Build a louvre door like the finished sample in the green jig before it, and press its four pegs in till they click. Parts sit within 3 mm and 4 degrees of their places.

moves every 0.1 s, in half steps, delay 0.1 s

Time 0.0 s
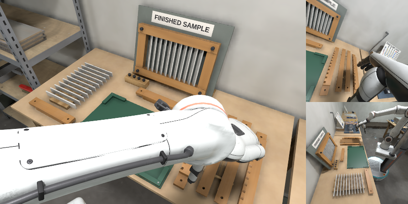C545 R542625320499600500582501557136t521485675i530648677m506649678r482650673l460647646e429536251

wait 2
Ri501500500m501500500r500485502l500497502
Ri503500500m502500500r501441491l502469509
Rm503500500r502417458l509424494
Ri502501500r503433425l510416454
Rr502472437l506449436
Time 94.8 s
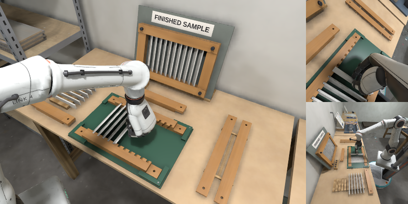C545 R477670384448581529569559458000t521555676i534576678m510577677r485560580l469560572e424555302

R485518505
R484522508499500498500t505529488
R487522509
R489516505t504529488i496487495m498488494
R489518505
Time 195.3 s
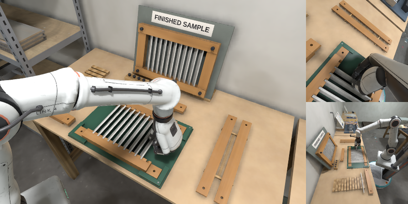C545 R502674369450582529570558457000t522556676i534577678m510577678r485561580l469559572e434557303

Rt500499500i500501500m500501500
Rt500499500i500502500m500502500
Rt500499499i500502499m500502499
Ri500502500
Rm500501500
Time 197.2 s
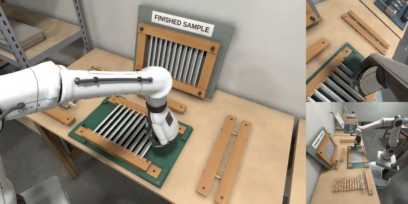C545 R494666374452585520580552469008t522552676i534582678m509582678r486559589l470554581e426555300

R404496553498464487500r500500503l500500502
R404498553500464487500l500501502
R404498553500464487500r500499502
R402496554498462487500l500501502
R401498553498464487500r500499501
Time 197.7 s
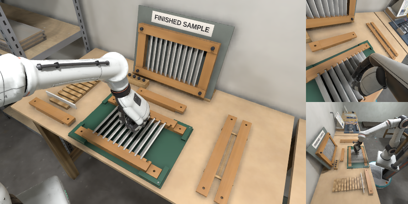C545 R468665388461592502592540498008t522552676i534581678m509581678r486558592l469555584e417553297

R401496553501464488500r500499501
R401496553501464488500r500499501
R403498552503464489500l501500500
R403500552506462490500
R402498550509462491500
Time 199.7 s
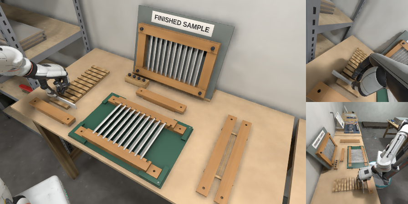C545 R388666431500600498549501587008t522552676i534581678m509581678r486557594l470555585e402556310

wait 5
R504498498
hold
hold
hold
R502506499
R502512499
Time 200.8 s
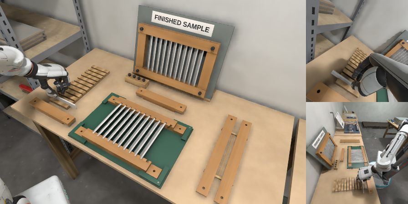C545 R388666431500600499549501587008t522552676i534581678m509581678r486557594l470555585e402556310

R501520497
R501524497
R501524497
R502518499
R502510499
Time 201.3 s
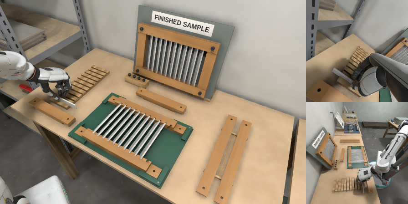C545 R388672430500600498549501587008t522552676i534581678m509581678r486557594l470555585e401557312

R502506499
hold
R501500497
hold
hold
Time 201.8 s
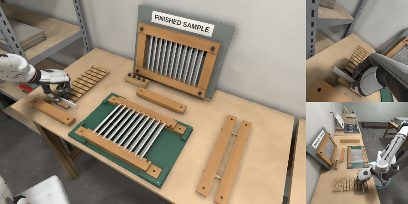C545 R388673431500600499550501587008t522552676i534581678m509581678r486557594l470555585e401557313

Rt500502500i500496500m500497500
Rt500504500i500494500m500495500
Rt500504500i500493499m500495500
Rt500499500i500498499m500495500
Rt500507497i499495498m500498498l500500499
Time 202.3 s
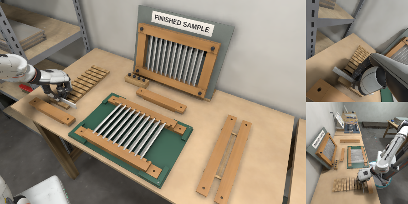C545 R388673431500600499550501587003t522552677i534576679m509577678r486557594l470555585e401557313

Rt502519494i498491497m500494496r500501496l500501497
Rt503530489i497486495m499490494r500500496l501501496
Rt503530488i496485494m499488494r500500496l501501496
Ri495484493m499487493r500500496l501501496
R500496500r500501496
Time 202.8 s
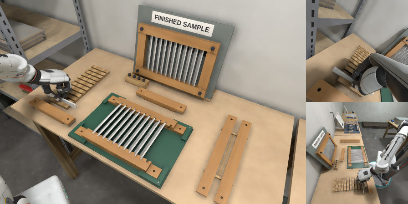C545 R388673430500600499550501587000t522555676i534576678m509576677r486557589l470556580e401557313

R500490500r500501496l501501497
R501476497m498487494r500501496l500501497
R504464495501502502500
R517458489499506503500i497484494r499501496l500501497
R534460483497512504500
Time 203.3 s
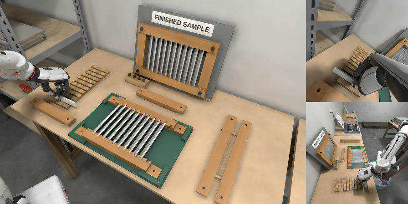C545 R389668430499600499551501586000t521555676i533576678m509576678r486559583l470558575e402555309

R559470470495520507500
R578484460491526509500r500502498l500501499
R593492453491532509500
R599498447489534510500
R602500446489536510500
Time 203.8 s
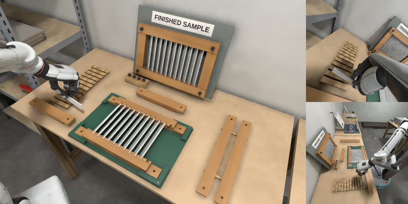C545 R407662420491599494568511572000t521555676i535575679m509577678r486560580l469560573e407553301

R602500446489534510500
R602500446488534508500
R604500445488536508500
R602500446488536508500
R601500446489534510500
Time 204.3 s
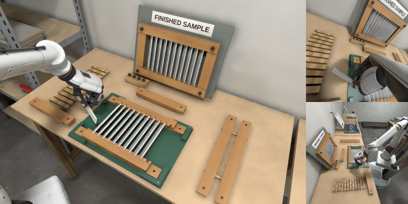C545 R434662406477597491586524545000t521555676i535575679m509577678r486561580l469560573e411552296

R601500446491534509500
R603500443492536511500
R602500444495534512500
R602500444497534511500t505529488
R601500442498534510500
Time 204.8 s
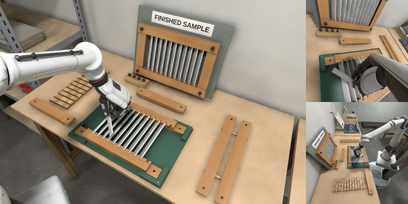C545 R461662392463593495592538514000t521555676i535575679m509577678r486561580l469560573e415553297

R602502439499536512500
R602502439500536513500
R601500442499534512500
R602502441499534512500
R601502442499534512500
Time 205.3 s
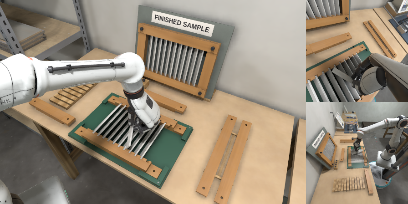C545 R487662377452587510586550485000t521555676i535575679m509577678r486561580l469560573e424554299

R596502442499534512500
R593502444499534512500
R575508453500526509500
R553514467501518506500
R528514481499512503500
